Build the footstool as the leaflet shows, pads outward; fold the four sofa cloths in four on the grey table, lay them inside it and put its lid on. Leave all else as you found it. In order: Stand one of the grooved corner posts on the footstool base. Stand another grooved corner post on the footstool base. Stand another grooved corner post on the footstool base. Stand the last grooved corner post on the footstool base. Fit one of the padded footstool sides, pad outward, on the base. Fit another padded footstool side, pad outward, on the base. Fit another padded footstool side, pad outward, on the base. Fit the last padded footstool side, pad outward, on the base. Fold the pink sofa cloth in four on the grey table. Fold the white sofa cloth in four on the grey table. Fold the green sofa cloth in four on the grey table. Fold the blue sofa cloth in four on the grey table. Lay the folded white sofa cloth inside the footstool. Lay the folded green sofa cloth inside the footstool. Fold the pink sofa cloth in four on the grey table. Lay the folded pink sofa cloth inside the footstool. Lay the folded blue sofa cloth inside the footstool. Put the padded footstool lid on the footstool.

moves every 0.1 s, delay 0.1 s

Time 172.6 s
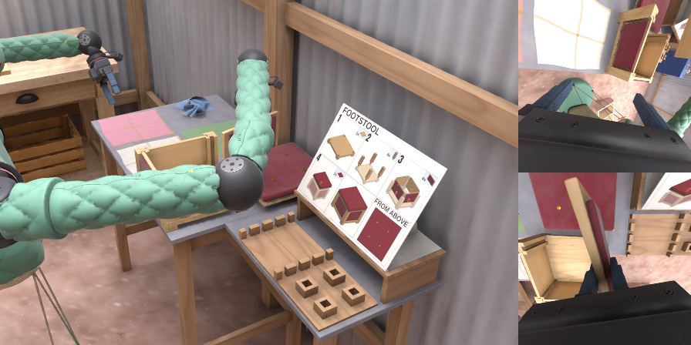C532 R491698633499600500572500431021e484661508 L372708714543576451537436433110e223680731

R488499514500481500500e500501523
R488498514500481500500e499499521
R488498514501482500500
R489499514501483500500
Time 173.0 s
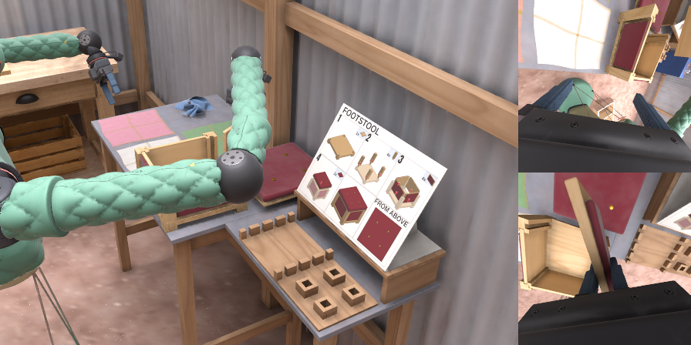C532 R486698640499600499588500453021e483661514 L372708714543576451537436433110e223681731

R489499514500482500500
R489499514500482500500
R488498514500481500500
R488498514500482500500
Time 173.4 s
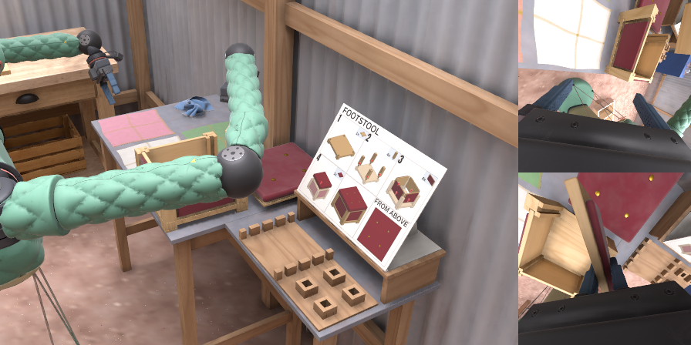C532 R482698647499600499598500479021e483662521 L372708714543576451537436433110e223681731

R489499514501482500500e498502521
R488500514501482500500e498503521
R488499514500481500500e497501523
R488499514500481500500
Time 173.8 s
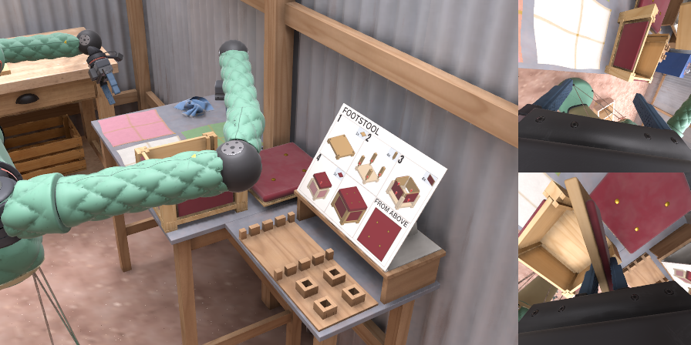C532 R477699653499600499600501507021e482662528 L372708714543576451537436433110e223680731

R489498514500482500500
R489499514501483500500
R489500513501483500500
R491502510500485500500
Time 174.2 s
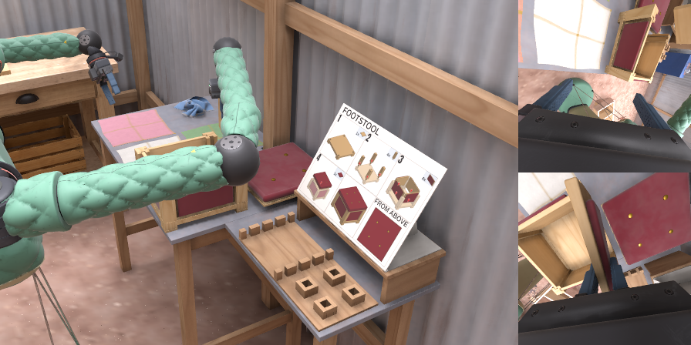C532 R472699660499600500594501533021e481663535 L372708714543576451537436433110e223680731

R493505508500489500500
R495509505501493500500
R497512502501496500500
R498512499500498500500
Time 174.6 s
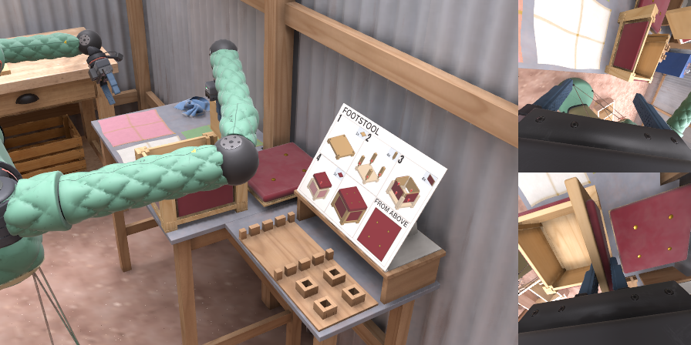C532 R470704663499600500590501544021e481666538 L372708714543576451537436433110e223680731

R499510498
R499504499e499502505
hold
hold
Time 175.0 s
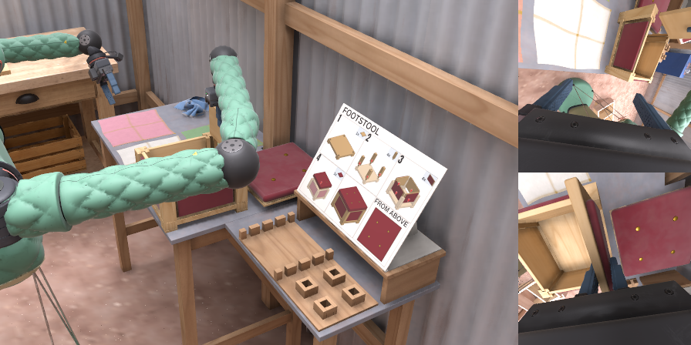C532 R470707663499600500589501545021e481667538 L372708714543576451537436433110e223680731

R500498498
hold
hold
R499500498
R499502498
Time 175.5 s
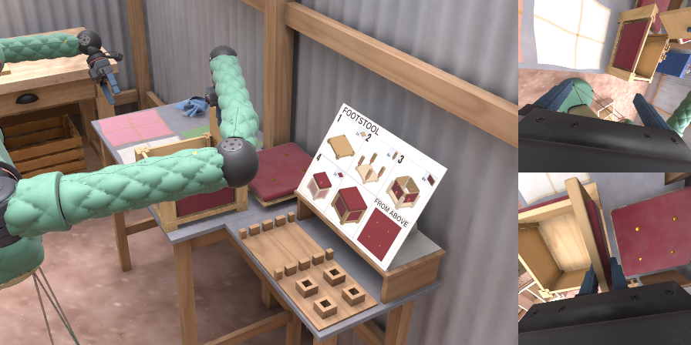C532 R470707663499600499589501545021e481667538 L372708714543576451537436433110e223680731

R499503498
R499502497501500499500
hold
R499499498
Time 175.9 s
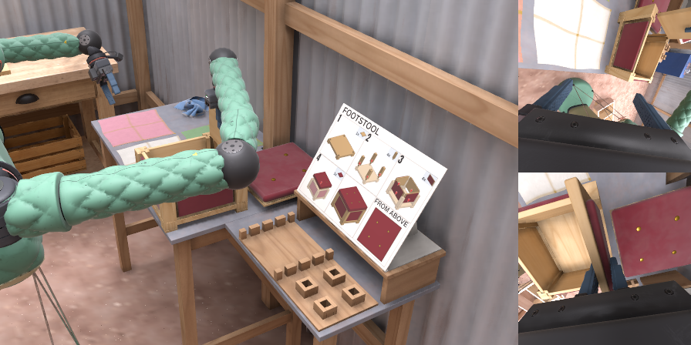C532 R470709663500600500590500545021e482668537 L372708714543576451537436433110e223680731

hold
hold
hold
R500499499
R500501498
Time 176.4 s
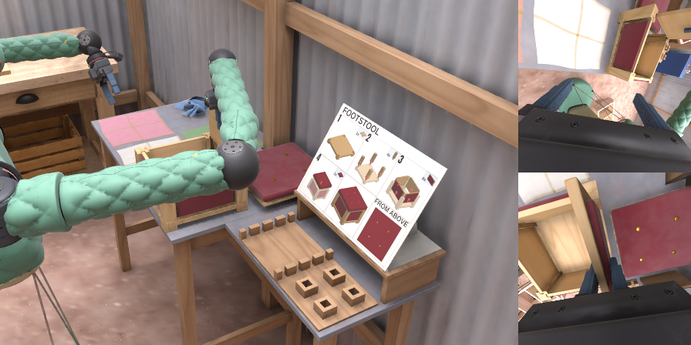C532 R470709663500600500589500545021e482668537 L372708714543576451537436433110e223680731

R499503498
R499503498
R499503499
R499503499
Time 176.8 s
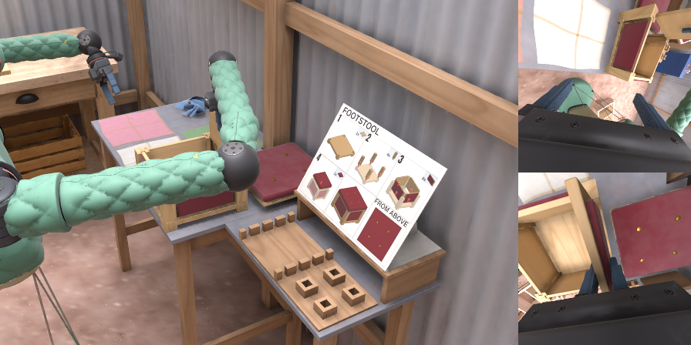C532 R470711663500600500590500545021e482669537 L372708714543576451537436433110e223680731

R499503499
R500502498
R500502498
R500502499
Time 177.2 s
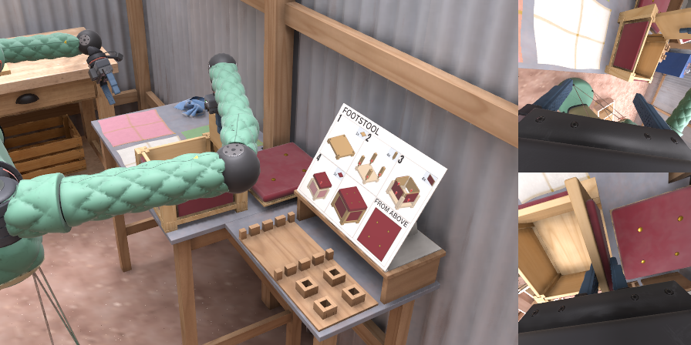C532 R470713663500600500590500545021e482670537 L372708714543576451537436433110e223680731

hold
hold
hold
R499498498
hold
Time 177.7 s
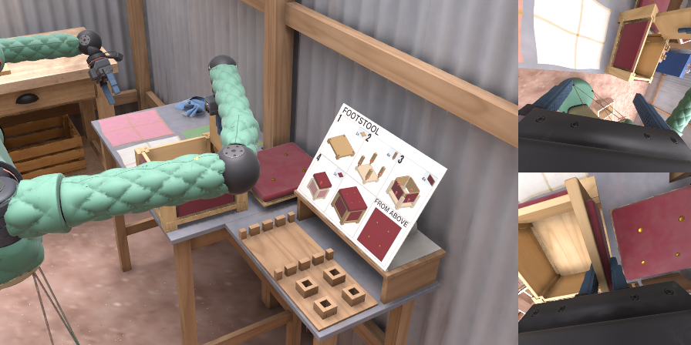C532 R470714663500600500590500545021e482671537 L372708714543576451537436433110e223680731

R500500498
R500502499
R499504499
R499504498
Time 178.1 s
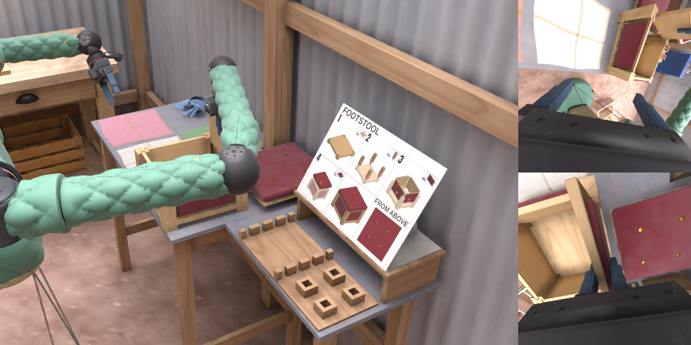C532 R470715663500600500590500545021e482672537 L372708714543576451537436433110e223680731

R499504498
R500504498
R499504499
R499504499
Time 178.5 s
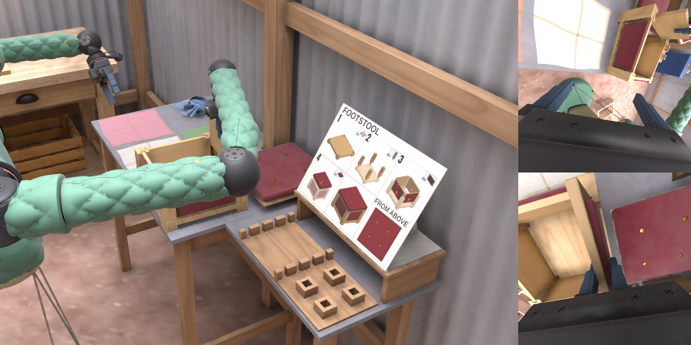C532 R470718663500600500590500545021e482673537 L372708714543576451537436433110e223680731

R499504499
R500504498
R500503498
R500503498
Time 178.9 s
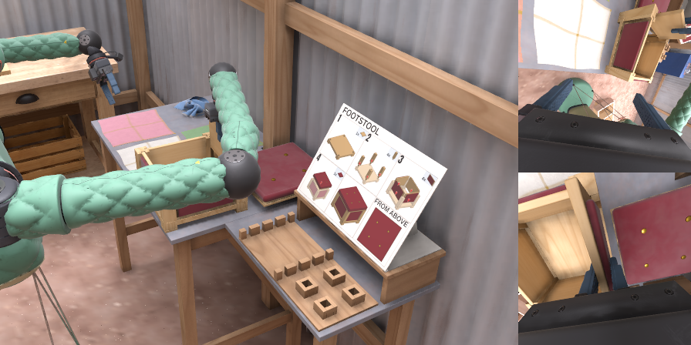C532 R470720663500600500589500545021e482675536 L372708714543576451537436433110e223680731

R499504499e499503505
R499504499e499503506
R500503499e499504506
R500504498e499505505
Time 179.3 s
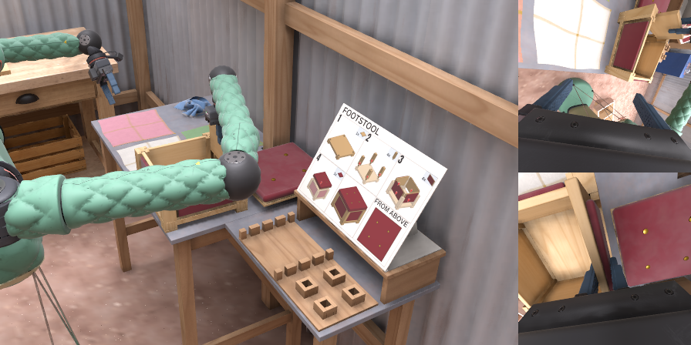C532 R470723663500600500589500545021e482675536 L372708714543576451537436433110e223679731

R500504498
R499503499
R499502499
R499504498
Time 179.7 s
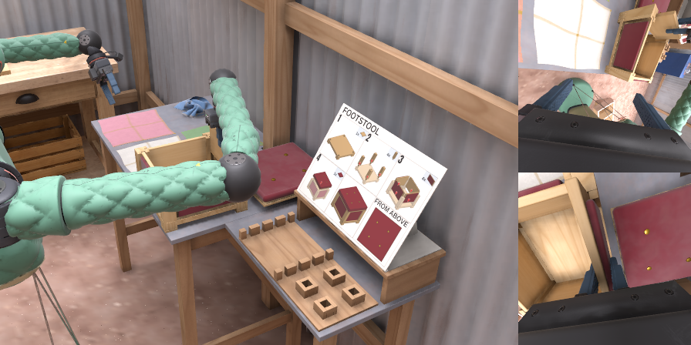C532 R470725663500600500589500545021e482676536 L372708714543576451537436433110e223680731

R500504498
R500504499
R500504499
R499504499
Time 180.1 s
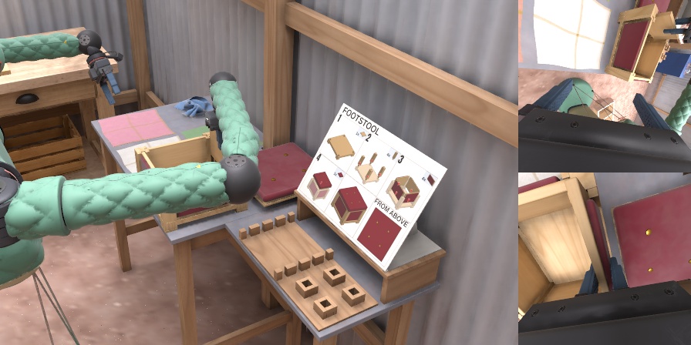C532 R470728663500600500589500545021e482678536 L372708714543576451537436433110e223680731

R499504498
R499504498
R500504499
R500503499
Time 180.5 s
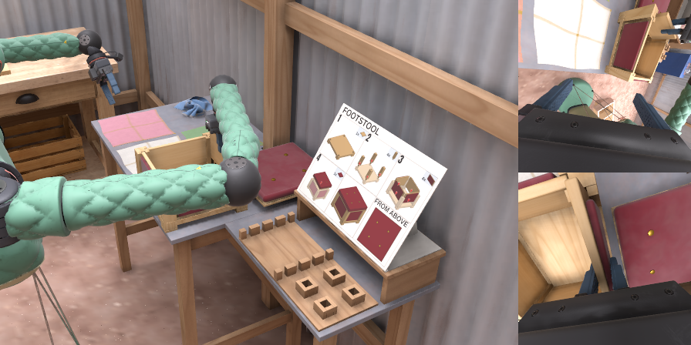C532 R470731663500600500589500545021e483679536 L372708714543576451537436433110e223680731

R500503499
R499504498
R499504498
R500504498
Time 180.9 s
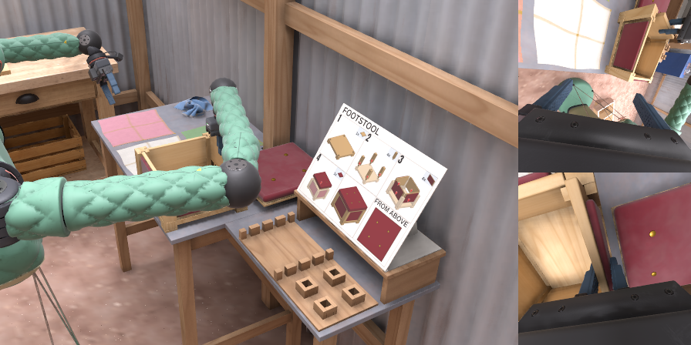C532 R470733663500600500589500545021e483681536 L372708714543576451537436433110e223680731

R500504499
R499504499
R499504499
R499504498
